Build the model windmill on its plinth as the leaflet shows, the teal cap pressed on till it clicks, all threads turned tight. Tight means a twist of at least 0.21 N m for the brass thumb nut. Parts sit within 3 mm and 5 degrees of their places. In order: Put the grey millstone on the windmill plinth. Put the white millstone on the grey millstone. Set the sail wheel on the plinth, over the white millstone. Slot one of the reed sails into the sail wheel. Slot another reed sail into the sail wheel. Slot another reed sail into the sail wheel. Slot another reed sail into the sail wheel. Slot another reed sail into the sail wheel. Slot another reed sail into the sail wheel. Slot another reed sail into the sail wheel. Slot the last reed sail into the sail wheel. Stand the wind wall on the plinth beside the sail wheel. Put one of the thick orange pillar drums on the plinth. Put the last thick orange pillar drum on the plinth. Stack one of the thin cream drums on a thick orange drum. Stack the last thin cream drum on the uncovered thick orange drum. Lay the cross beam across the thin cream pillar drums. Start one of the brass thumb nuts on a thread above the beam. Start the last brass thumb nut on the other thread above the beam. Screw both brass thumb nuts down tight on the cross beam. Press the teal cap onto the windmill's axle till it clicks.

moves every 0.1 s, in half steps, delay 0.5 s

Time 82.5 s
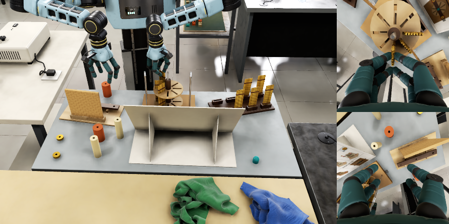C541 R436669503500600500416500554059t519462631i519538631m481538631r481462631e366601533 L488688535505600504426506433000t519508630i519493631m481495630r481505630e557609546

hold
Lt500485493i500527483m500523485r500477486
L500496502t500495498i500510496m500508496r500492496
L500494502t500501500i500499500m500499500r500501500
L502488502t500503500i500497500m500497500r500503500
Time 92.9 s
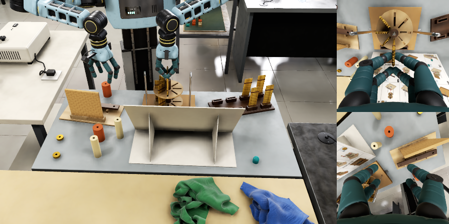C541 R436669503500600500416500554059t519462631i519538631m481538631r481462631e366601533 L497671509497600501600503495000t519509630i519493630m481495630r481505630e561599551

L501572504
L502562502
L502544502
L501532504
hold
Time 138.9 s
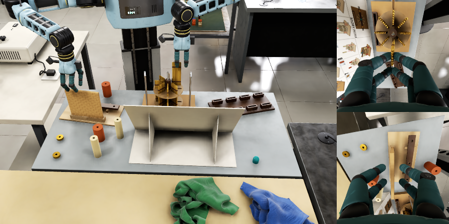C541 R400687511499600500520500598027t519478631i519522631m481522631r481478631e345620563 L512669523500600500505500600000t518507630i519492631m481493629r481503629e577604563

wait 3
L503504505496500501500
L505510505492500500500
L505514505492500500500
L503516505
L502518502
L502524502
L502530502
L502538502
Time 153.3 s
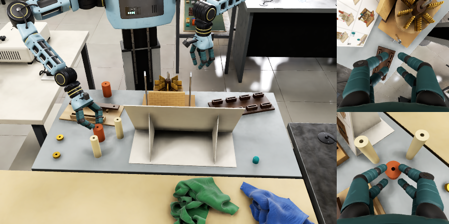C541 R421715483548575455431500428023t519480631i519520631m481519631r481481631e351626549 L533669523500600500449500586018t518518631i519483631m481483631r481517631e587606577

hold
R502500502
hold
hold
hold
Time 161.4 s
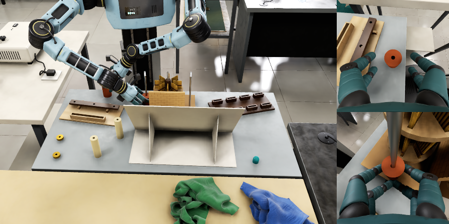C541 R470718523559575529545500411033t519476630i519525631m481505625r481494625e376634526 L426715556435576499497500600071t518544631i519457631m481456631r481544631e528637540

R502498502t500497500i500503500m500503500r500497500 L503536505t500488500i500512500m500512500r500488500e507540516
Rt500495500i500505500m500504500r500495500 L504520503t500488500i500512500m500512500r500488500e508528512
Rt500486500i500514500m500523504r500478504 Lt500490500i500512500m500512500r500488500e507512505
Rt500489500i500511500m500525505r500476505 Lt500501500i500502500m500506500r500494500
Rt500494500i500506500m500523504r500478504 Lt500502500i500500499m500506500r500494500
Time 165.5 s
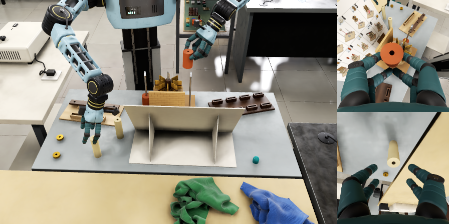C541 R423702456467594491528500404063t519461631i519540631m481540631r481460631e398617516 L524661525441575471456500590033t518523631i519473631m481493626r481507626e594615607

L498508502
hold
L498502502
hold
L499500504
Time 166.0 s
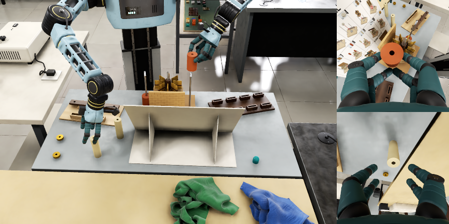C541 R423702456467594490528500404063t519461631i519540631m481540631r481460631e398617516 L527664524442575470454500589033t518523631i519473631m481493626r481507626e594617609

hold
hold
hold
L498498502
Lt501487497i499523493
R498498502 L496498501i499523493
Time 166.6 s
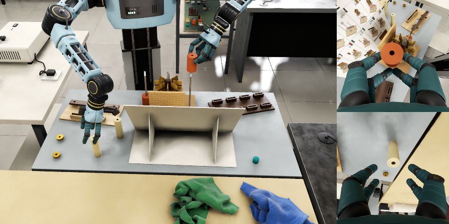C541 R423702456467594491528500404063t519461631i519540631m481540631r481460631e398617516 L527665524442576470454500589033t518523631i519473631m481493626r481507626e594617608

R496498501 Li499523493
L495498503i499522492m500502499r500498499
Lt500488497i499521494m500501500r500499500
Lt500489497i499520494m500499500r500501500
Li499520494
R499500504 Li499519494m500499500r500501500
Li499520494
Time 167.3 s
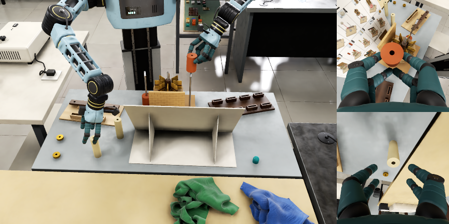C541 R422702456467594491528500404063t519461631i519540631m481540631r481460631e398617516 L526665524442576470454500589033t519524631i519474631m481493626r481507626e594617608

Lt500488496i499521493m500502499r500498499
Lt500487496i499522493
Li499522493m500503499r500497499
Li499524492m500503499r500497499
Li499524492r500497499
L500504502i499523492
L499510504498500498500r500498499
L499514504
L497514504i499522493m500501500
L497518504
L498524502
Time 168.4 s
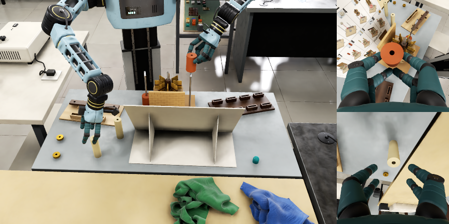C541 R422702456467594491528500404063t519461631i519540631m481540631r481460631e398617516 L526665524442576470454500589033t519523631i519474631m481493626r481507626e594617608

L500530502t500488497r500499500
L500532502i500521493
L499540504
L499550504r500499500
L498570502
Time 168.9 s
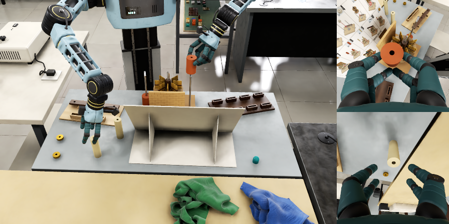C541 R422702456467594491528500404063t519461631i519540631m481540631r481460631e398617516 L526668525442576470454501589033t519523631i519474631m481493627r481507626e594617608

L498590502t500489497i500520494m500500499r500500499e500512469
L500604502
L500610502m500499500
R498498502e503502496 L500612502t500488497i500522493m500502500r500498500e495528454
Re504500499 L499612504t500486496i500525492m500504499r500496499e491538453
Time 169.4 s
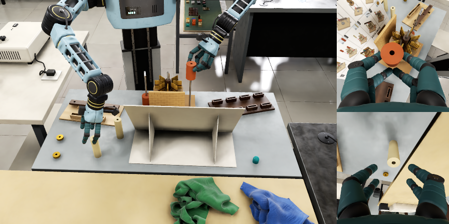C541 R422702456467594490528500404063t519461631i519540631m481540631r481460631e398617516 L526677525442576470454501589034t519524631i519474631m481493627r481507627e595618606

L499604504t500485496i500525491m500505498r500495498
L499590504t500486496i500524492m500503498r500497498
L500568502t500487496i500522493m500502499r500498499
L500546502t500488497i500521493m500501500r500499500
L500526502r500499500
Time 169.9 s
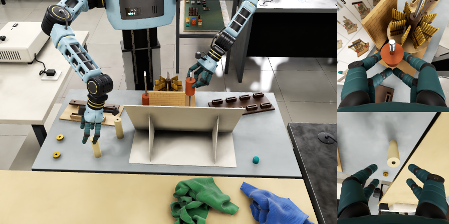C541 R422702456467594490528500404063t519461631i519540631m481540631r481460631e397618516 L526698524442576470454501589034t519524631i519474631m481492626r481507626e594621599

Lm500501500r500499500
Li500520494m500501500r500500499
Lm500500499r500501500
Lt500489497
hold
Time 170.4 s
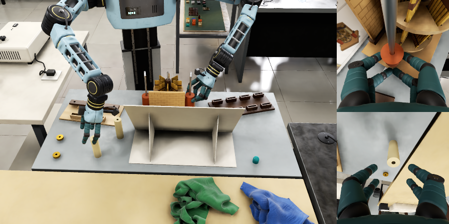C541 R422702456467594490528500404063t519461631i519540631m481540631r481460631e398617516 L526717525442576470454501589033t519524631i519474631m481493627r481507626e592628591

R500508502t500511500i500489500m500489500r500511500 Lt500494498i500511497m500500501
R500528500t500512500i500488500m500488500r500512500 L498498502t500499500i500501500m500500501
R500542500t500512500i500488500m500488500r500512500 Lt500502500i500498500m500498501r500502500
R500540500t500512500i500488500m500488500r500512500 Lt500504500i500496500m500496500r500504500
R500526502t500511500i500488500m500488500r500512500 L500498502t500509500i500492500m500485502r500515502
Rt500502499i500496499m500496499r500504499 Lt500514499i500486499m500476503r500523503
Rt500508497i500485495m500486495r500514495 Lt500509500i500492500m500478503r500522504
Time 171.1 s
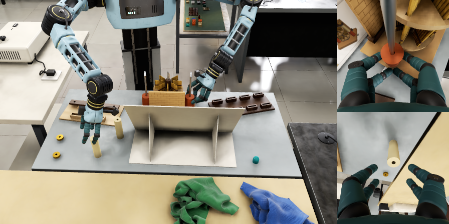C541 R422703456467594491528500404053t519466631i519535631m481535631r481464631e398618516 L526718525442576470454501589034t519524631i519474631m481492627r481508627e592628591

R497500504t500517493i500473488m500475489r500524489 L498498502t500504500i500497500m500484502r500516503
Rt500523490i500467483m500469484r500531484 L498496502i500501500m500491501r500509501
Rt500521491i500469484m500479488r500521489 L498494502
Rt500520492i500469485m500486493r500514493 L498492502r500503500
Rt499512497i500480492m500494498r500506498
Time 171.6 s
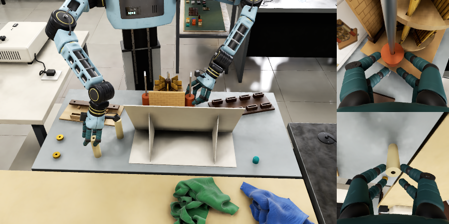C541 R423709455467594491528500404027t519479631i519522631m481521631r481479631e400622515 L526718525442576470454501589052t519534631i519466631m481480629r481520628e592628591

Rt499506499i500489496m500495499r500506499 Lm500499500
hold
Rt500505499i500491497m500496499r500505499
Rt500503499i500494498m500499500r500501500
Rt500502500i500495499m500500501r500500501
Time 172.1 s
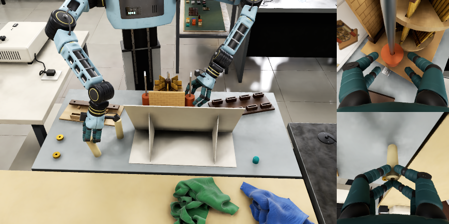C541 R422709455467594490528500404005t519489627i519510627m481505625r481494625e400622515 L526717525443576470454501589059t519538631i519462631m481464631r481536631e592628591

Rt500496501i500502500m500507502r500493502
R498500502t500483503i500517503m500521505r500479505
R500498502t500474502i500529503m500532504r500469504
R500498502t499476501i500527502m500530503r500469503
R500496502m500518500r500475500
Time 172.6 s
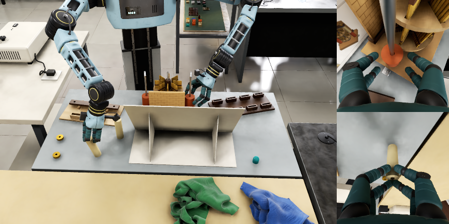C541 R422709455467594490528500404005t519489628i519510628m481506626r481493627e400622515 L526717525442576469454501589059t519538631i519462631m481463631r481537631e592628591

Rm500508500r500483499
Rr500495500
R497496504500502500500r500502500
R497496504500514500500r500505500
R497496505500528500500 L500500502
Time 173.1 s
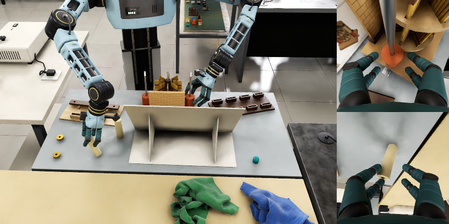C541 R422709455467594491528500404050t519466631i519532631m481532631r481468631e400622515 L526717525442576470454501589059t519538631i519462631m481463631r481537631e592628591

R496496507500538500500r500503500
R496494507498542500500
R498494508500542500500
R498494508500542500500
R499496506500530500500 L498498502
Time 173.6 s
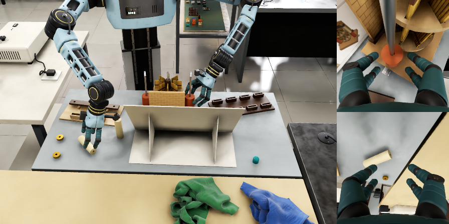C541 R422708456467594492524500403063t518460631i519539631m481540631r481458631e400622515 L526717525442576469454501589059t519538631i519462631m481463631r481537631e592628592

hold
hold
hold
R489506512497508485500 Lt500502500i500498500m500497500r500503500
R480512520494518470500 L498496502
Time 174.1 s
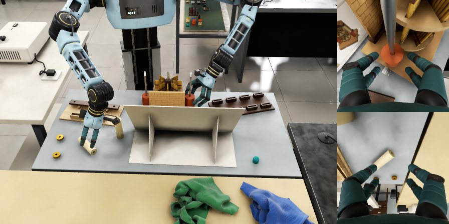C541 R422707457466594502496500400063t518460631i519539631m481540631r481460631e403623515 L526717525442576470454501589059t519538631i519462631m481463631r481537631e592628592

R469516531490532449500 L498494502m500497500r500503500
R465518534485542434500 L497488504500500498500
R464518538478546424500 L503474507503494495500i500499500
R466518538471548423500 L508456512506488489500
R468518536464550424500 L511428515514472480500
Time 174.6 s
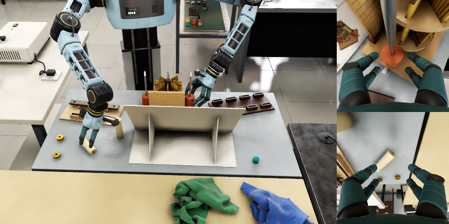C541 R422707457468595504488500401063t518460631i519539631m481540631r481460631e403624515 L526717525442576470454501589059t519538631i519462631m481463631r481537631e592628592

R468520536460550427500 L510402512522456470500
R468522538455550430500 L505388503530442463500
R469522541452546435500 L498384491535434460500
R472520539458540447500 L489386482540430461500
R475518532465530462500 L480388476546430464500
